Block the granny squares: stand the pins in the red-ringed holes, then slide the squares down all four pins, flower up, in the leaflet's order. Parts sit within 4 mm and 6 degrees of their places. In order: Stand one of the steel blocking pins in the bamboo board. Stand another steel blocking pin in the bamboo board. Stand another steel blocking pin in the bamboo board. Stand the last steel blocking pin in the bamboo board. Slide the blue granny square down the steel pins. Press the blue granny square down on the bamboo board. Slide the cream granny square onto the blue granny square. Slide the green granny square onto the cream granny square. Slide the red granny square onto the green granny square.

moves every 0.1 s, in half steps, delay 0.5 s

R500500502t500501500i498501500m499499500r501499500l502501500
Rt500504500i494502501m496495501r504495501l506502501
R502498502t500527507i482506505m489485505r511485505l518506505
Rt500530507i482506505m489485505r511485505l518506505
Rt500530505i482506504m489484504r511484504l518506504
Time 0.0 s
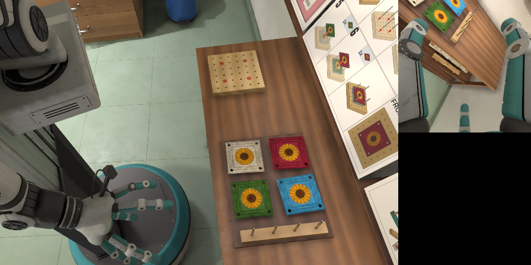C558 R459673301579561502495510401158t500410647i585472647m553573647r447573647l415472647e408535316

Rt500530500i482506502m489484502r511484502l518506502
Rt500530498i482506501m489484501r510486501l518506501
Rt500526496i482506500m489485500r508489500l518506500
Rt500518494i482506499m489485499r506492499l518506499
Rt500511494i482506497m489485497r504494498l518506497
Rt500505497i482506496m489485496r503495498l518506496
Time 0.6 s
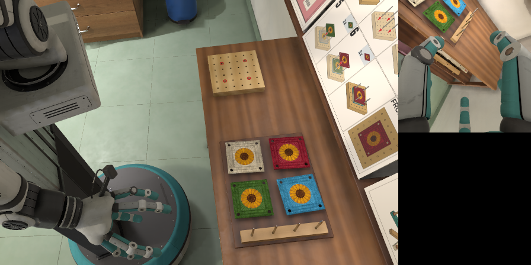C558 R459673301579561502495510401110t500445654i564479652m540554652r460554652l436479652e408535316

Ri484505496m490487496r503496498l516505496
Ri486504497m491489497r503496498l514504497
Ri491503498m494492498r503496498l509503498
Rr503496498
Rr503497498
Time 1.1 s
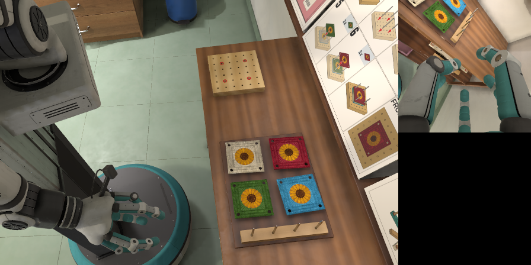C558 R459673301579561502495510401056t500479647i536488651m523531651r472539651l464488651e408535316

hold
Rr501499499
hold
hold
R510500501503500506500
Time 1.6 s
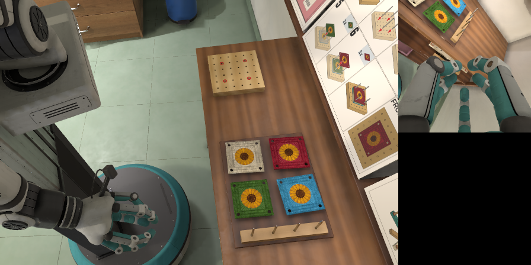C558 R459673301579561502495510401038t500480647i520494647m512517647r476532648l480494647e408535316

R518502500508502513500
R529504498513504522500
R537504495516506528500
R545502494516510532500
R547500494513512534500
R549502497509514534500
R553502497506516533500
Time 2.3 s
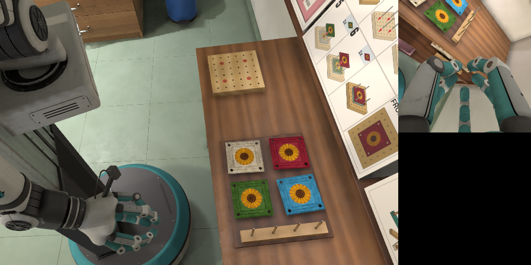C558 R462674301575566504493513401037t500480647i519494647m512517647r477531647l481494647e412532319

R555504499504520531500
R556508504500522530500
R552512507494520525500
R545514508493520521500
R539516507494520517500
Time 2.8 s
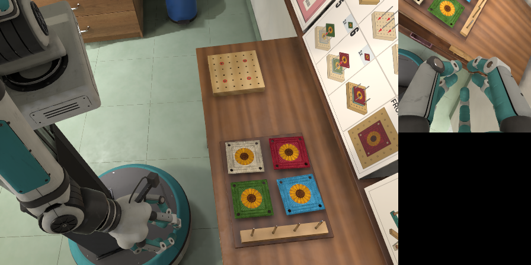C558 R473676299553584507478521405037t500480647i519494647m512517647r477531647l481494647e425528330

R539516507490518511500
R535518509489518509500
R537520511487520504500
R541524512486522500500
R531524510488518498500
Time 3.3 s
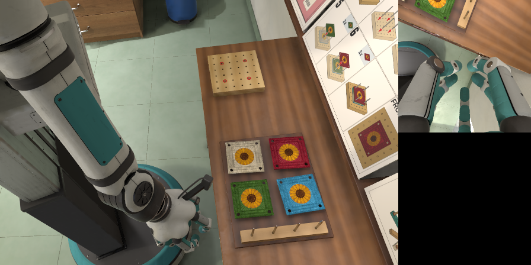C558 R486679300532595497457511410037t500480647i519494647m512517647r477531647l481494647e437529337

R519514507492512497500
R515508506495508493500
R515506506497506490500
R513508508497504490500
R513510508499506490500
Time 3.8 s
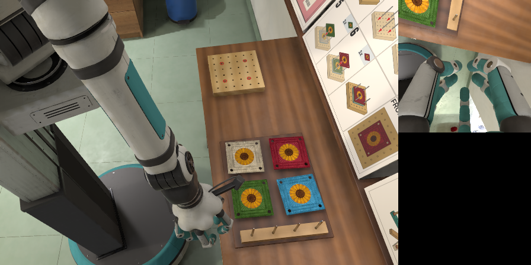C558 R496685302525595481442500419037t500480647i519494647m512517647r477531647l481494647e448534340

R517514508500508488500
R525522510500510482500
R531528512501512476500
R535530511506512471500
R535530511511510467500
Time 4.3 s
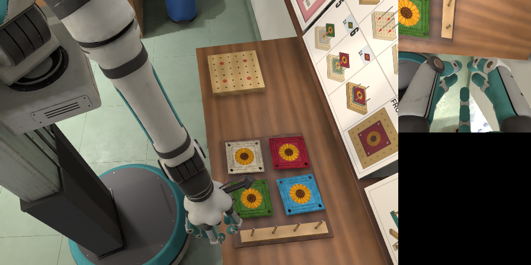C558 R501688303529593476436500423037t500480647i519494647m512517647r477531647l481494647e452536341

R533528509515508466500
R531526506517508466500
R530524504519506466500
R526524502521504467500
R522520503522502469500
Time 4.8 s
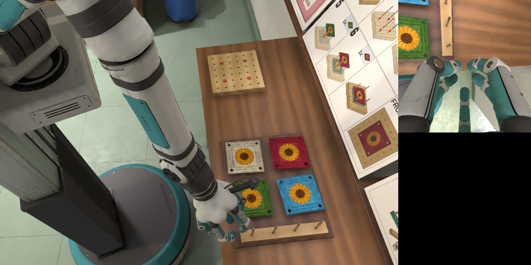C558 R509695306544586475431515430037t500480647i519494647m512517647r477531647l481494647e458545337

R516518504522500473500
R512512504517500478500
R505508505512500484500
R502502502507500491500
R498500502
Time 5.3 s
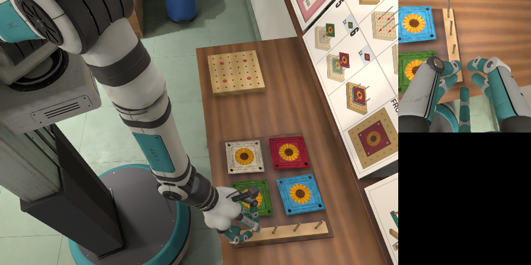C558 R519702308567573486436546439037t500480647i519494647m512517647r477531647l481494647e462557327

hold
hold
hold
hold
R496498499
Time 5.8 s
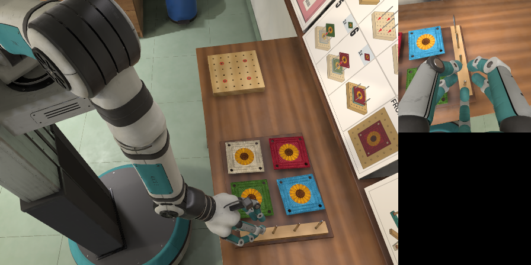C558 R521704309577564494444562446037t500480647i519494647m512517647r477531647l481494647e462564323

R496496499
hold
R498498502
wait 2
R496514501
R494530501
R494544501
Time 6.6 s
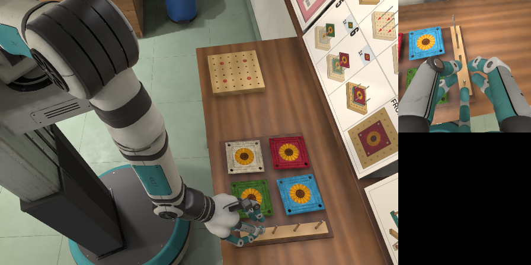C558 R521704309577564494444562446037t500480647i519494647m512517647r477531647l481494647e461564322

R496548501
R498542502
R498528502
R498514500
R498508502
hold
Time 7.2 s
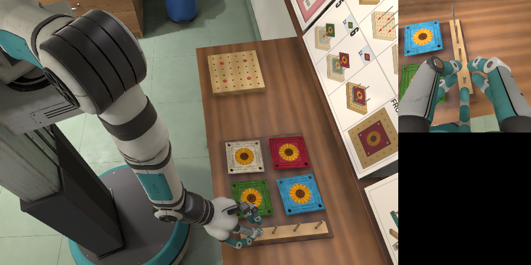C558 R520713309577564494444562446037t500480647i519494647m512517647r477531647l481494647e463572320

hold
hold
Rt500506500i496501500m498497500l504501500
hold
Rt500506500i496501500m498497500l504501500
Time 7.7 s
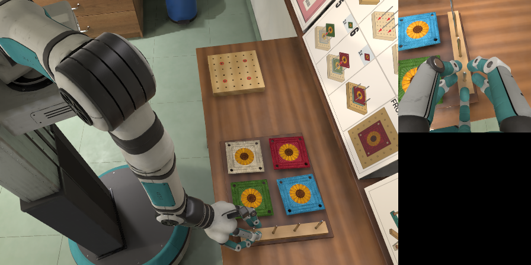C558 R520718309577564494444562446037t500480647i519494647m512517647r477531647l481494647e465577319

Rt500504500i496501500m498497500l504501500
Ri496501500m498497500l504501500
Rm498497500l504501500
Rm498497500l504501500
Rm498497500l504501500
Ri499501499m498497499l504502499
Rm498497500l504502499
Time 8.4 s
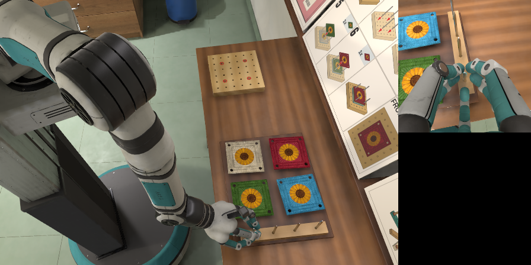C558 R520718309577564494444562446029t500487647i515495647m509513647r477531647l485495647e465577319

Rm498497500
hold
Rm498497499
Rm497495497
hold
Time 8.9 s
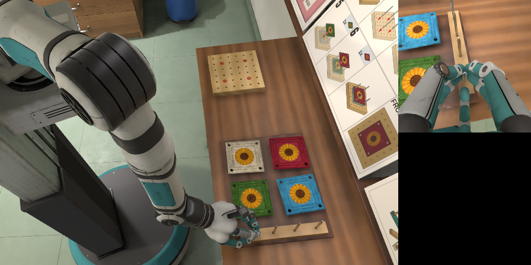C558 R520718309577564494444562446026t500488647i513496647m507509647r477531647l489497648e465577319

Rm497495497l504501498
Rm497495497l505501497
Rl507501497
Rl508501496
R498496500m497494496l509501495
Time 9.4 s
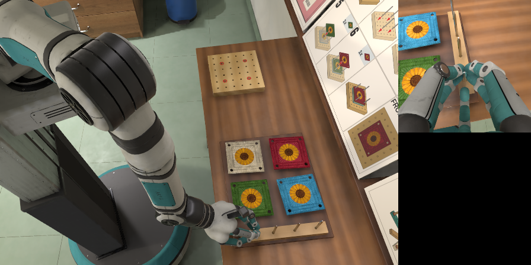C558 R520718309577564494444562446025t500488647i513496647m506508648r477531647l490497648e465577319

R498482500m496494496
R498468502
R499456508500498500500
R499452520500494500500
R501454549500492500500
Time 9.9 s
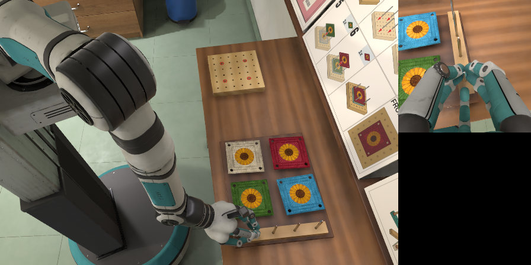C558 R520718309577564494444562446025t500487647i513496647m506508648r477531647l491497648e465576319

R503464581500488500500
R504476602500488500500
R503486607500490500500
R503494611500490500500
R503496611500488500500
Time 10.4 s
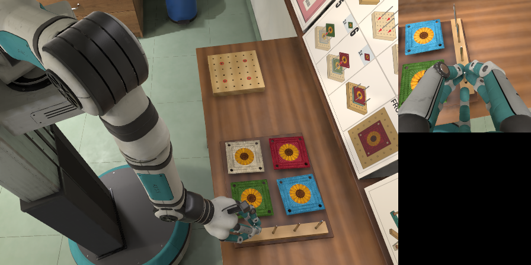C558 R520708311577564496445562444024t500487647i513495647m506507647r477531647l491496647e463566323

R503498611500488500500
R503498609500486500500
R503498611500486500500
R503498609500486500500
R503498611500484500500
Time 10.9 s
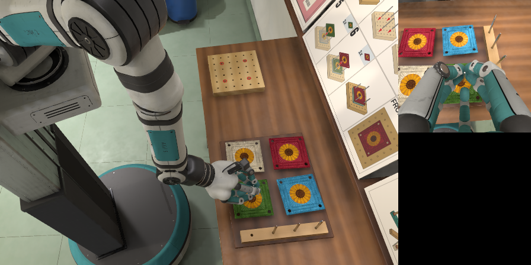C558 R522704339576564503451562439024t500487647i513495647m506507647r477531647l491496647e472562340

R503498609500484500500
R503498609500484500500
R503498609502484500500
R503498609502484500500
R503498609500484500500
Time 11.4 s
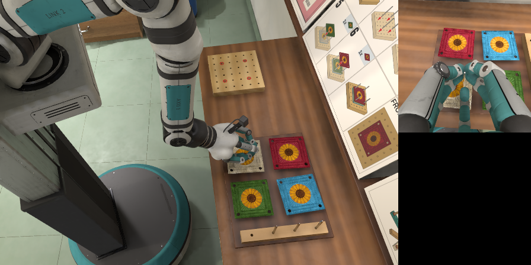C558 R523704368575565512458561433024t500487647i513495647m506507647r477531647l491496647e480562362

R503498609500484500500
R503498607500484500500
R505498608500484500500
R503498607500484502500
R503498607500486502500
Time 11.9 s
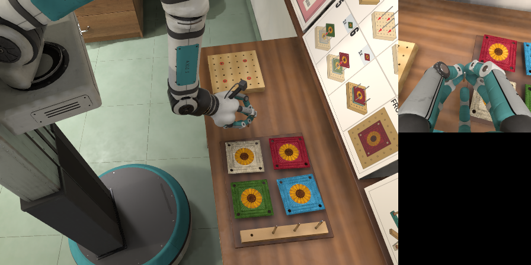C558 R524704398572565523468561428024t500487647i513495647m506507647r477531647l491496647e480562386

R503498607502486500500
R503498609502488500500
R503498607500490500500
R503498607500490500500
R504502605500490500500
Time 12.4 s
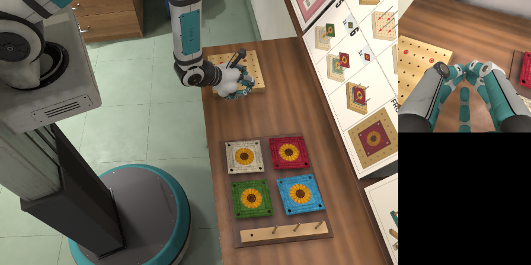C558 R525704428568566533478560423024t500487647i513495647m506507647r477531647l491496647e475562407

R504508600500490500500
R504514587502490502500
R502518557502490502500
R500520526500492500500
R499512506
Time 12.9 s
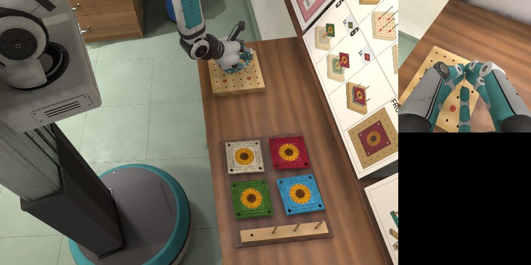C558 R527705458564566539486561422024t500487647i513495647m506507647r477531647l491496647e468564423

R498504500
hold
hold
hold
hold
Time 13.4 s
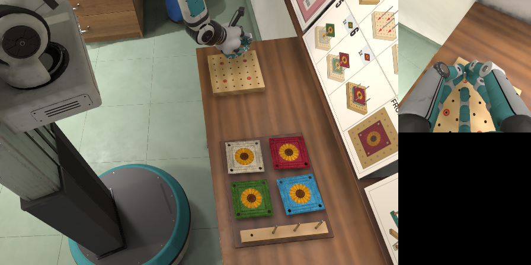C558 R527710475560566544491560421024t500487647i513495647m506507647r477531647l491496647e466570429

R501496496
R501496494
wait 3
R503506496
R505514497498500498500
R503514496
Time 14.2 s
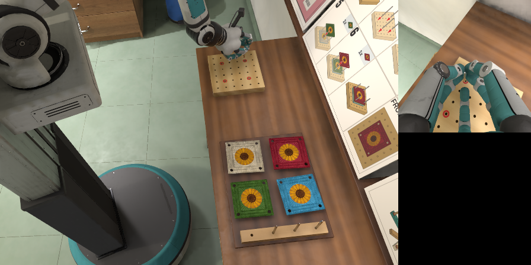C558 R528710475560566544492560421024t500487647i513495647m506507647r477531647l491496647e467570428

hold
R498500498
hold
hold
R501500496
R501502496
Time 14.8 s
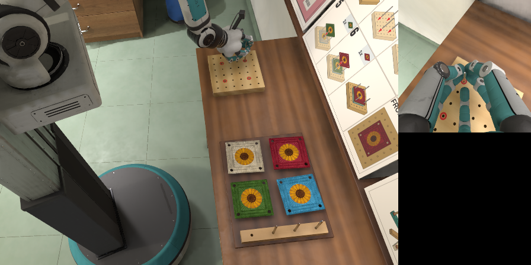C558 R528712474561566544492560420024t500487647i513495647m506507647r477531647l491496647e467573429

R498502498
R498502498
R498502498
R498502498
R498502498
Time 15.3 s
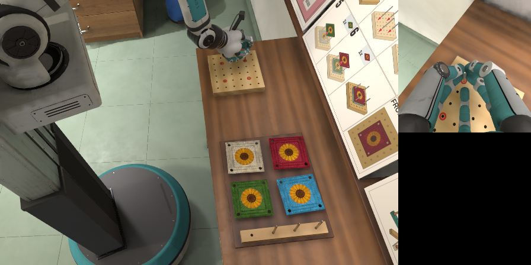C558 R529713474561566544492560420024t500487647i513495647m506507647r477531647l491496647e467574429

hold
hold
hold
R500502498
R500506498
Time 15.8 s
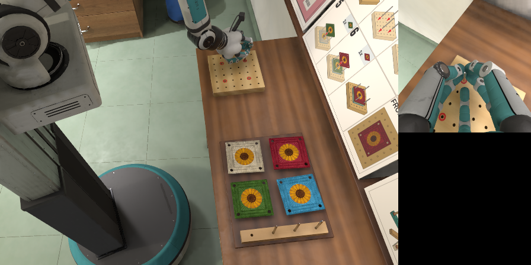C558 R528714474561566544492560420024t500487647i513495647m506507647r477531647l491496647e468575429

R498510498
R498510498
R498512498
R498512498
hold
hold
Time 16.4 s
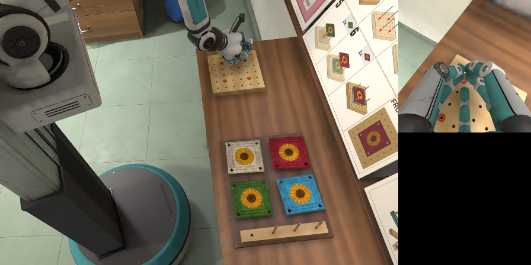C558 R528716474561566544492560420024t500487647i513495647m506507647r477531647l491496647e468576429

hold
Rt500495499i504499500m502503500l496499500
hold
Rt500495499i504499500
Rt500496500i504499500m502503500l496499500
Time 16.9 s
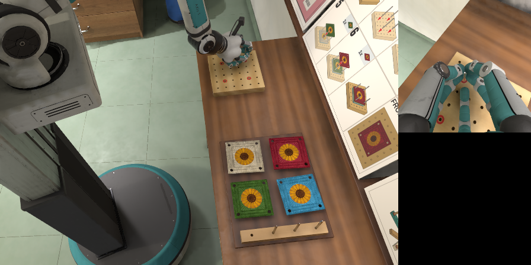C558 R528718474561566544492560420024t500487647i513495647m506507647r477531647l491496647e468579430

Rm502503500l496499500
Rm502503500l496499500
Rm502503500l496499500
Rm502503500l496499500
Rm502503500
Rm502503500
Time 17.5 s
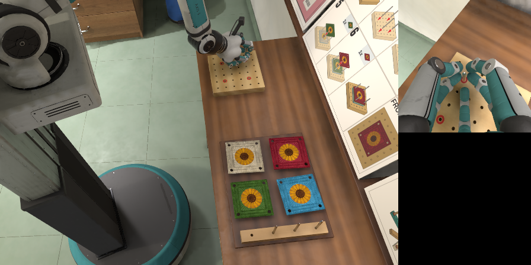C558 R528718474561566544492560420031t500481646i518494647m508510647r477531647l486495647e468579430

hold
hold
R500478498
R499458494
R500440474500506500500
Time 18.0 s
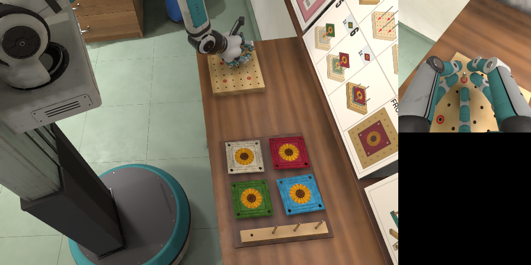C558 R528718474561566544492560420035t500480646i519494647m511514647r477531647l481494647e468579430

R499436449500510500500
R503448422500512500500
R504470400500512500500
R505486388500512498500
R504492385500512498500
